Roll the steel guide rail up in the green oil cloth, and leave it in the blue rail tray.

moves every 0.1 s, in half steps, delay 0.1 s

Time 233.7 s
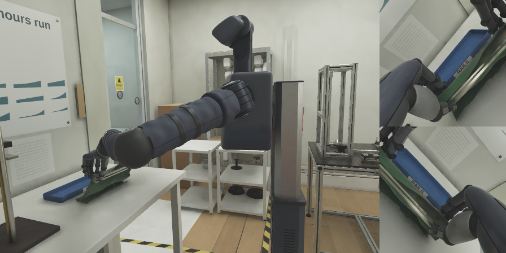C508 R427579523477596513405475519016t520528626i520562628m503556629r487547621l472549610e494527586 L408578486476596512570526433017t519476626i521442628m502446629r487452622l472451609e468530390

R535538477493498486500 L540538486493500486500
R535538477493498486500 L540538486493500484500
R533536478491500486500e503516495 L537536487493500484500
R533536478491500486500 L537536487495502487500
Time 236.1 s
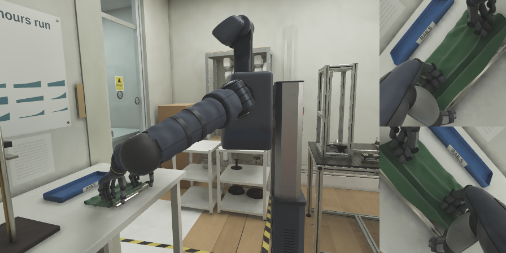C508 R446598512503600498402503517058t515510624i521583625m504583625r488582622l472583610e497537584 L428598476503600499574497433053t515487624i521419625m504420625r488421622l472419609e472532386

R493504503 L496506501e495496505
R495508503502500502500 L498508502500500502500
R500510502 L500510502
R500510500 L500510500
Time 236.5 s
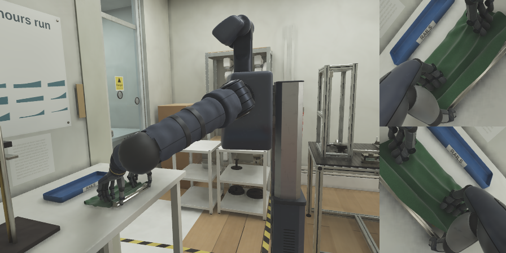C508 R444599513502600499401503517057t515511624i521582625m504583625r488583622l472584610e497537584 L427599476502600499574497433050t515486625i521420625m504421625r488421622l472418609e471532387

hold
hold
Ri501500500 L500504500
Rm500500501
Rt500505500i500496500m500496500r500496500l500497500 Lt500496499i500504500m500503500r500504500l500504500
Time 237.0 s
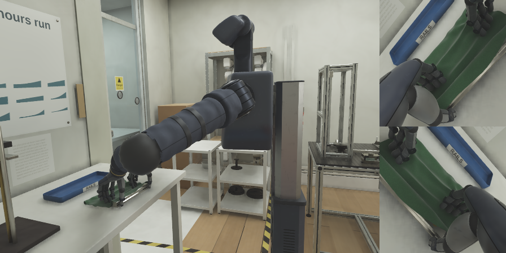C508 R444600513502600499401502517056t515511624i521582625m504582625r488583622l472584610e497538584 L427600477502600499574498433050t515486625i521421625m504421625r488421622l472418609e472532387

R502504500t500506500i500495500m500495500r500495500l500496500 Lt500495499i500505500m500504500r500505500l500505500
Rt500501500i500495500r500495499 Lt500500499m500504500r500505500l500505500
Ri500495500m500496500r500494499l500497500 Lt500501500i500505500m500504500r500506500l500505500
Ri500495500m500496500r500495500l500497500 Li500504500m500504500r500506500l500505500
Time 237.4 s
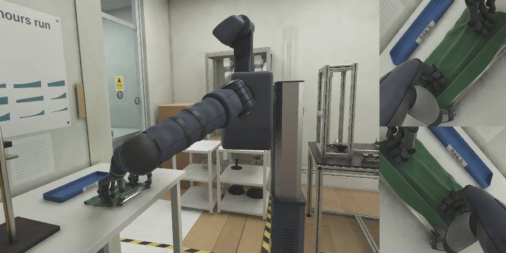C508 R444600513501600499401502517049t515514624i521578625m504578625r488578622l472580610e497538584 L427600477502600499574498433044t515483624i521424625m504425625r488425622l472423609e472532387

Ri500495500m500496500r500496500l500497500 Li500504500m500504500r500506500l500505500
Ri500496500m500496500r500495500l500497500 Li500504500m500504500r500506500l500505500
Ri500496500m500496500r500495500l500497500 Li500504500m500504500r500506500l500505500
Ri500496500m500496500r500495500l500496500 Li500504500m500504500r500506500l500505500
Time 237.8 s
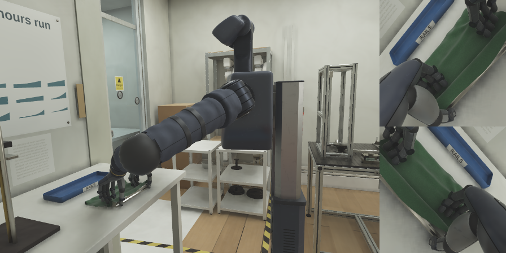C508 R444600513501600499401502517045t515512624i521572625m504572625r488571621l472576610e497538584 L427600477502600499574498433040t515485624i521430625m504431625r488434622l472430609e472532387

Ri500496500m500496500r500495500l500496500 Li500504500m500504500r500506500l500505500
Ri500496500m500496500r500495500l500496500 Li500504500m500504500r500506500l500505500
Ri500496500m500496500r500495500l500496500 Li500504500m500504500r500506500l501506500
Ri500496500m500496500r500495500l500495500 Li500505500m500504500r500506499l501506500
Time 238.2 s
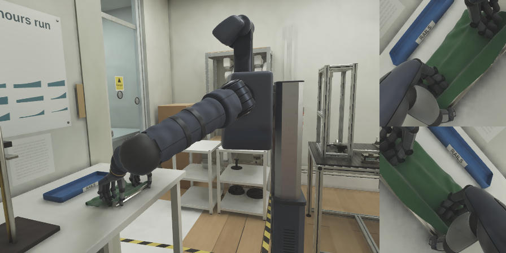C508 R444600513501600499401502517040t515512624i521568625m504567625r488564621l472571610e497538584 L427600477502600499574498433035t515485624i521433625m504436625r488442622l472437609e472532387

Ri500496500m500496500r500495500l500495500 Li500505500m500504500r500506499l500505500
Ri499496500m500496500r500495500l500494500 Li500505500m500504500r500505500l500505500
Ri499495500m500496500r500495500l500494500 Li499505500m500504500r500504500l500505500
Ri499495500m500496500r500495500l500494500 Li499506500m500504500r500505500l500505500
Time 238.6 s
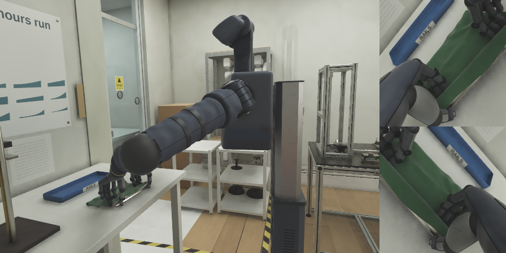C508 R444600513501600499401502517036t515512624i521564625m504562625r488558622l472564610e497538584 L427600477502600499574498433030t515485624i522438626m504441625r488449622l472444609e472532387

Ri500495500m500496501r500495500l500494500 Li499507499m500504500l500506500
Ri500494500m500496501r500495500l501494500 Li500508499m500504500l500505500
Ri500494499m500495500r500495500l501494500 Li500503499m500504500
Ri500493499m500494499r500495500l500494499 Lm500505500
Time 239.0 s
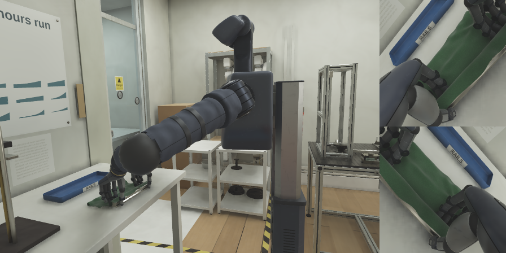C508 R444599513501600499401502517031t515512624i521559626m504557626r488551622l472556610e497538584 L427599477502600499574498433026t515485624i521443626m504446625r488453622l472450610e471532387

Ri500493499m500494499l500494499 Lm500505500
R502504500i499497500m500495500 Lm500505500
Ri499500499m500496500 Lt500492500m500501500r500498500l500498500
Rt500509500i499497499m500501500 L501504496t501475496i499508497m500504497r500499500l500499500
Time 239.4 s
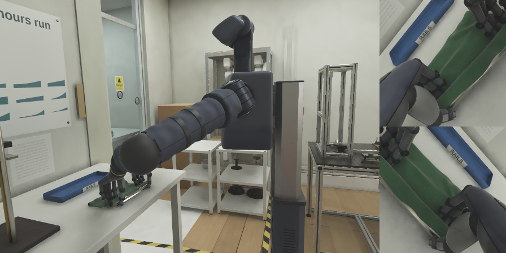C508 R444599513501600499401502517026t515512624i521556626m504550625r488547622l472550609e497538584 L427599477502600499574498433024t515485624i521443625m504450626r488453621l472451609e471532387

Rt501519499i500491498m500499499 Lt503461489i499517493m501508495
Rt502532494i499484495m500495497 Lt505452481i499522490m501513493r500501500l500501500
Rt504545484i498476489m501488494
Rt505548481i497473487m501486493 Lt504453481i498524490m500516493
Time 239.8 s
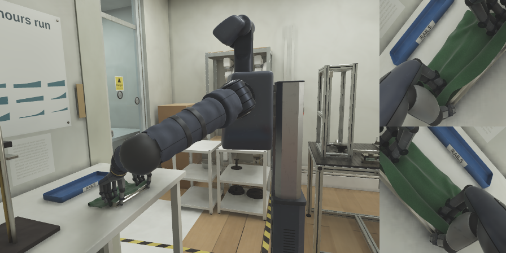C508 R444599512502600499401502517020t515518625i521555626m504550625r488547622l472549609e497538584 L427599477502600499574498433019t516480624i520444625m505447626r488452622l472450609e472532387

Ri497472487m502485493 Lt504453480i500525489
Rt505548481i497471487 Lt504452480i499526488m501518492
R498506498t504549481i496470486 Lt503451479i498527487m500518491
R503506495t503550480i496470485 L502508500500500498500
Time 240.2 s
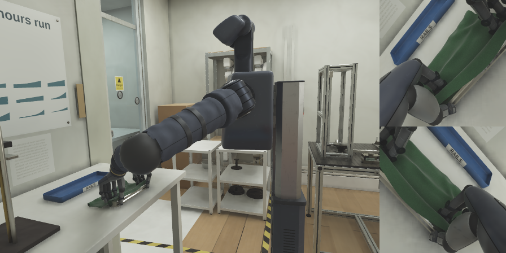C508 R444599513502600499402502517019t517519625i522554627m506551627r488547622l472549609e497538584 L427599476501600499574498433018t518480625i521444626m503448627r488452622l472451609e472532387

L504508499t503450479i497528488
R506506493t503551479 L506508499
R506506491 L506508499t503449479i497529487
R508506489 L506508499t503449478
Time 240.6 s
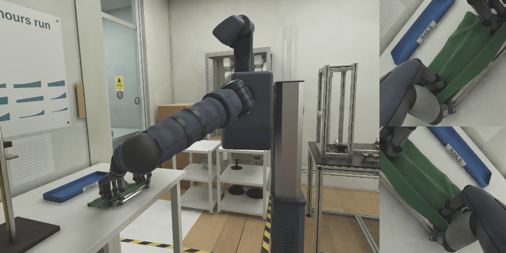C508 R445599513501600500402501518019t517519625i522555627m506551627r488547622l472549609e497538584 L427599476501600499575498433018t518479625i522445627m503448627r488452622l472451609e472532387

R508506489 L508508500i497530486
R506506489
R506504491500498500500 L508506500500500500500t503448478
R506504491500498502500 L508506500502500502500
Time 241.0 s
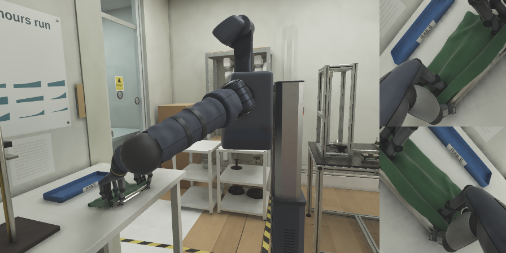C508 R446599512501600500402501518019t518519625i522555627m506551627r488547622l472549609e497538583 L428599476501600499575498433018t517480625i521445627m503448627r488452622l472451609e472532386

R504502491 L506504501
R504502491 L504504501502502500500t504447477
hold
L504504503
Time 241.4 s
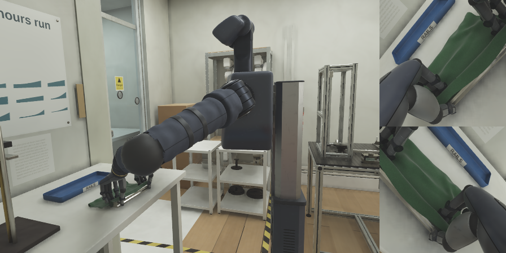C508 R446599512500600501402500518019t518519625i522555627m506551627r488547622l472549609e497539583 L428599475500600500574500433018t517480625i521445627m503448628r488452622l472451609e473532385

hold
hold
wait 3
R501502494500498502500
hold
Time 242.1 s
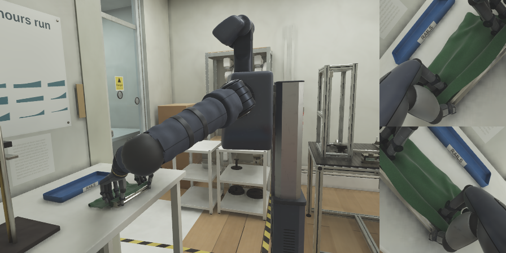C508 R446599512500600501402500518019t518519625i522555627m506551627r488547622l472549609e497539583 L428599475500600500574500433018t517480625i521445627m503448628r488452622l472451609e473532385

hold
hold
hold
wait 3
R499492494 L503494505
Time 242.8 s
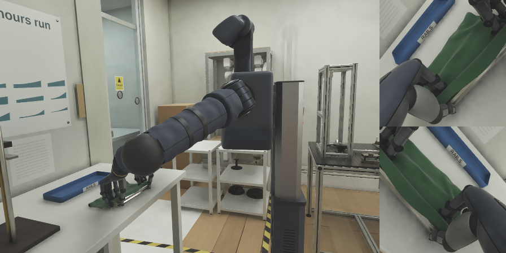C508 R446599512499600501402499518019t518519625i522555627m506551627r488547622l472549609e497539583 L428599475500600500574500433018t517480625i521445627m503448628r488452622l472451609e473532385

R499482494 L505484503500500500500
R501462494 L508462502
R507442493500498502500m500483491e489470504 L512442500502500502500
R512426490501496504500t502549479e487462505 L518428500503500505500
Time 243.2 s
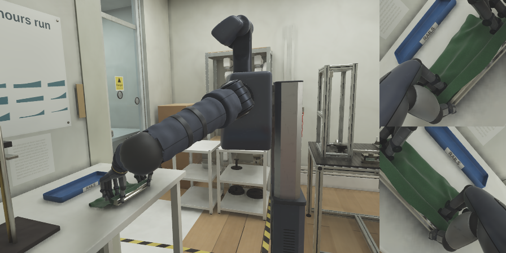C508 R446595511499600501402499518018t519521625i522556627m506551628r488547622l472549609e497538583 L429595475500600500575500434018t518479625i521445627m503448628r488452622l472451609e474531384

R517422489501496506500e487464502 L521422498505500507500
R517420487e488464500 L519418498
R515418487500498502500e486462497 L519416498504500503500
R517416487e485458495 L519414498
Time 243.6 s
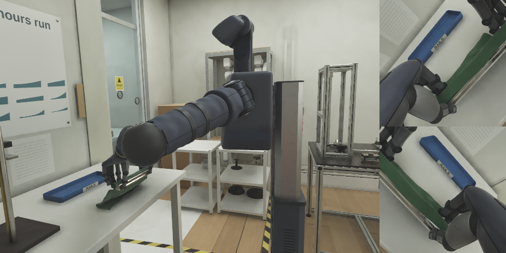C508 R450579510496600502401496517017t519521625i522556627m502550627r488547622l472549609e494530584 L432579473496600501575504434018t518479625i521445627m503448628r488452622l472451609e476525380

R517414487 L521412498
R517412487 L521412498500502500500
R517414487 L521414498
R515426489 L519426498
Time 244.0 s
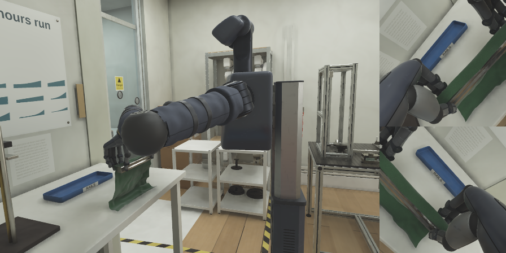C508 R453562508496600502401496516017t519521625i522556627m502550627r488547622l472549609e491522584 L436562471496600501575504434018t518479625i521445627m503448628r488452622l472451609e477519377

R512442490498498498500 L516442499500500498500
R507466493 L510464502
hold
hold
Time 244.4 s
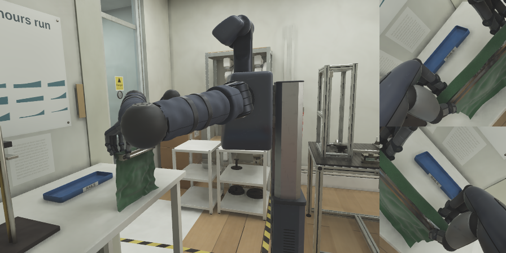C508 R455553507497600502401497516017t519521625i522556627m502550627r488547622l472549609e490517582 L438553470497600501576503435018t518479625i521445627m503448628r488452622l472451609e477515376

R499494496
hold
R501494496
Li497530485
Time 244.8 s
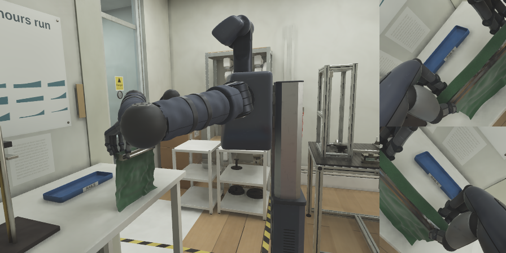C508 R455553507497600502401497516017t519521625i522556627m502550627r488547622l472549609e490517582 L438553470497600501576503435018t518479625i521445627m503448628r488452622l472451609e477515376

hold
hold
hold
hold
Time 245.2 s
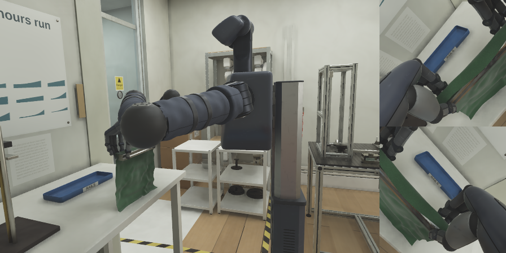C508 R455553507497600502401497516017t519521625i522556627m502550627r488547622l472549609e490517582 L438553471497600501576503435018t518479625i522444627m503448628r488452622l472451609e477515376

hold
R489508502500500502500 L492508511502502502500
R476522507499500504500 L480522516e490508508
R463536513501500504500 L469536522503502505500e487512514
R456544516501498506500 L460544527i496531485
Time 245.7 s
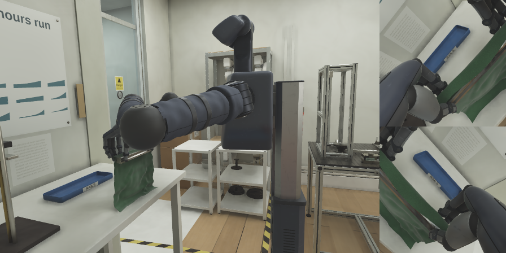C508 R452556509496600503401495516017t519521625i522556627m502550627r488547622l472549609e491518583 L435556472496600501575504435018t518479625i522444627m503448628r488452622l472451609e476516377

R454550517501498506500m503485491 L458548528505500505500
R453550519501500506500e508516510 L458548528505500507500
R453550519501500506500 L458548528505502507500
R454548517501498506500 L456550528505502507500
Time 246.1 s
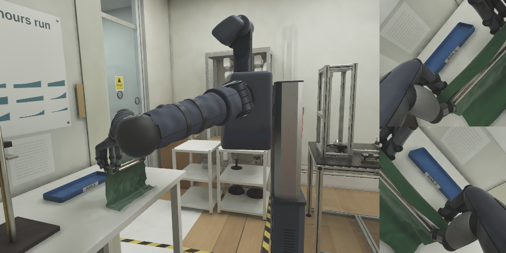C508 R442568514492600505402492516017t519521625i522556627m504550627r488547622l472549609e493522585 L425568477492600503575508435018t518478625i522444627m503448628r488452622l472451609e473521381

R454548517501498506500 L456550528
R454550517 L458548528503502505500
R456548517 L459546528e481520533
R458546514 L462546527
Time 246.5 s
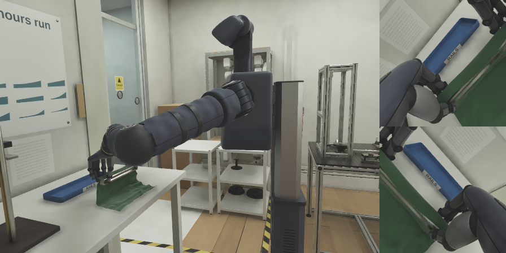C508 R432580518490599506402489516017t519521625i522556627m504550627r488547622l472549609e494527586 L414580481489599504575511435018t519478625i522444627m503448628r488452622l472451609e469527388

R461542512496498499500e501512494 L464540525500500498500
R465540511496498497500e500510492 L469540522499500496500
R465538511496498497500e498512489 L469538522499502496500
R467538510495498495500e497514487 L471538523499502496500
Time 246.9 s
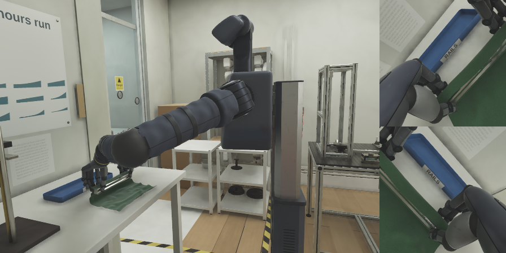C508 R424590522492600505402491516017t519521625i522556627m504550627r488547622l472549609e495531585 L407590485492600503575508435018t519478625i522444627m503448628r488452622l472451609e465531395

R470532508493500493500e497510487 L473530521497500493500
R474524507493500493500 L478524518498500491500
R476516505493498493500 L480514518498502491500
R479510504495498495500 L480508516
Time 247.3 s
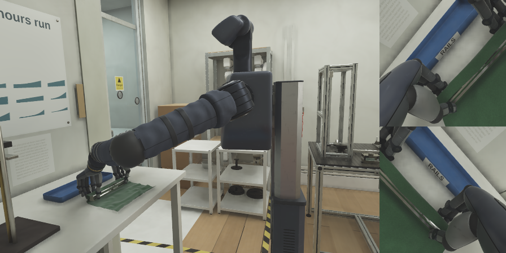C508 R418598525498600502401498516017t519521625i522556627m504550627r488547622l472549609e494533582 L401598488498600501576502435018t519478625i522444627m503448628r488452622l472451609e462533404

R479502502 L482502517500500498500
R484500501 L487500514
L494500511
R495500495
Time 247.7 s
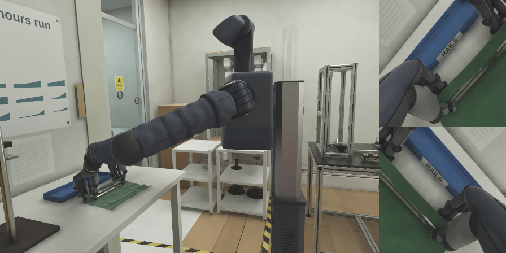C508 R414599527500600501401499516017t519521625i522556627m504550627r488547622l472549609e493534580 L397599490500600500576500435018t519478625i522444627m503448628r488452622l472451609e460533409

hold
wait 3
Rt501544483i496473488m501488493r500502500l499502501 Lt501454482i497527488m502514492r499499500l499498500
R502500492t498529492i498490496m500504499r499509501l497512502 Lt499469491i499508497m500499497r499488501l498491502
R504500493t496505499i500513499m500519499r499527502l498524502 L507500506t497495498i500487499m500482498r499478501l499474501
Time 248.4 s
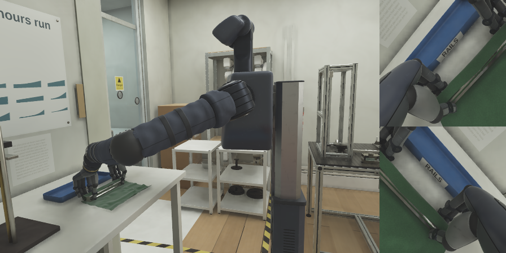C508 R414599527499600501401499516017t519521625i522556627m504550627r488548622l472550609e493534580 L397599490500600500576500435018t519478625i522444627m502448628r487452622l472450609e460533409

R506498491t496492500i500520499m500524499r499528501l501525500 L509498504t497509499i500480499m501478499r499469501l501473500
R506496493t497487500i500518498m500519498r501518499l502517499 L508496502t498514500i500482498m502482498r501481499
R505492497t498489500i499513498m500513499r501509498l502509498 L503492496t499511500i499487498m502488499r501490498l502491498
R504490499t500497500i499505499l501505499 L502488498t500503500i500496499r501498499l501496499
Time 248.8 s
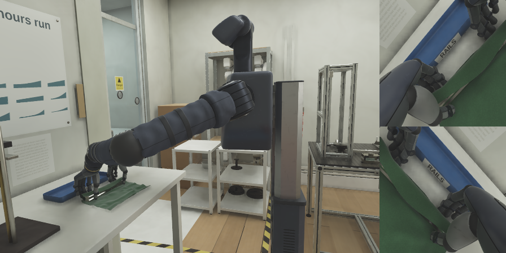C508 R415598526499600500401499516043t515517625i522575626m504573626r487576623l471577610e494534581 L398598490500600500575500434043t515483625i521425626m503427626r486422623l472422610e460534408

R502486498i500501500m500503500 L504486499t500499500
R502480500i500499500 L502482498i500501500
R502474500 L500476500
R502464500 L502466500
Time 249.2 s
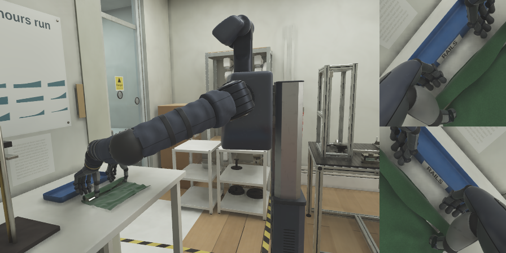C508 R415596525499600500401499516051t515514625i521580626m504580625r487580622l472582609e494533581 L399596490500600500575500434051t515486625i521420625m504421625r487420622l473419609e460532407

R509456496e496474509 L509458498
R531462486e499474514 L526460485
R559472473e505488515 L548470473
R576486467 L566482465500502500500
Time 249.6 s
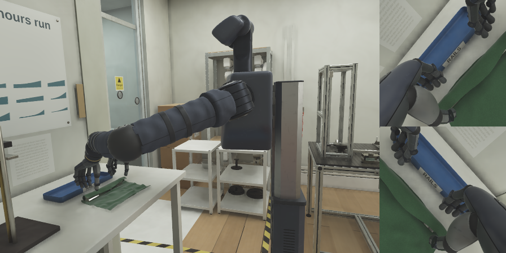C508 R418587524499600500401499516051t515514625i521579625m504580625r487580622l472582609e493528584 L401588489500600500576500434050t515486625i521421625m504421625r487420622l473418609e460529404

R581496463500502498500 L575494460
R572508466 L571506463
R561518470 L559516469e527496457
R550524474e501514494 L548524475
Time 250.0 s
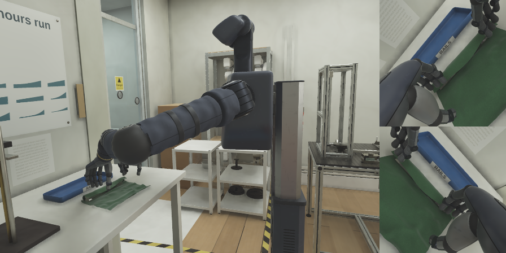C508 R434586517499600500401499517051t515514625i521579625m504580625r487580622l472582609e495530586 L416586481499600500575501434050t515486625i521421625m504421625r487420622l473418609e467528391

R541526478 L537526479
R532520482 L530524484
R526516485 L523518486
R514510493 L512508492
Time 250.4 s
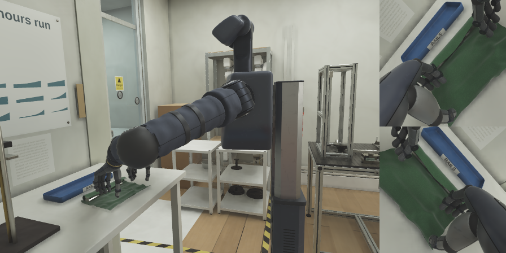C508 R443591512500600500401500517051t515514625i521579625m504580625r487580622l472582609e496534584 L424590476499600500575501434050t515486625i521421625m504421625r487420622l473418609e471528385

L504504499
hold
hold
R496506501 L496506499
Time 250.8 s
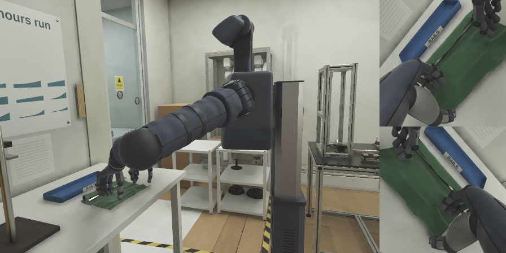C508 R446592511500600500401500517051t515514625i521579625m504580625r487580622l472582609e496535584 L426592475500600500575500434050t515486625i521421625m504421625r487420622l473418609e472529384

R491512502500500502500 L490514500
R487520503 L485520501502500502500
R485524505502500502500 L485522501
R491524504 L490524500502500502500
